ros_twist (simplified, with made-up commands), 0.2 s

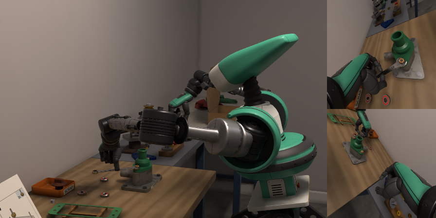R 421 -245 185, -1 2 -100, 86 51 0, 14, tips 15 26 124, 16 67 125, 7 43 74, -10 40 66, -21 39 60. L 553 91 71, -7 -2 -100, -49 87 1, 3, tips 18 -32 108, 19 -56 109, 7 -44 65, -10 -41 57, -21 -40 53. Base. Camera -96 1555 575, 30 -94 -17, -95 -31 1

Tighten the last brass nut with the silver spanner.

right_twist: {linear: {x: 0.000, y: 0.000, z: 0.000}, angular: {x: 0.00, y: 0.00, z: 0.00}}
right_gripper: {position: 0.014}
right_thumb: {thumb_x: 0.000, thumb_y: 0.000, thumb_z: 0.000}
right_index: {index_x: 0.000, index_y: 0.000, index_z: 0.000}
right_middle: {middle_x: 0.000, middle_y: 0.000, middle_z: 0.000}
right_ring: {ring_x: 0.000, ring_y: 0.000, ring_z: 0.000}
right_little: {little_x: 0.000, little_y: 0.000, little_z: 0.000}
left_twist: {linear: {x: 0.002, y: 0.007, z: 0.005}, angular: {x: 0.00, y: 0.00, z: 0.00}}
left_gripper: {position: 0.000}
left_thumb: {thumb_x: 0.000, thumb_y: 0.000, thumb_z: 0.000}
left_index: {index_x: 0.000, index_y: 0.000, index_z: 0.000}
left_middle: {middle_x: 0.000, middle_y: 0.000, middle_z: -0.014}
left_ring: {ring_x: -0.005, ring_y: -0.004, ring_z: -0.002}
left_little: {little_x: -0.003, little_y: -0.004, little_z: -0.009}
cmd_vel: {linear: {x: 0.000, y: 0.000}, angular: {z: 0.00}}
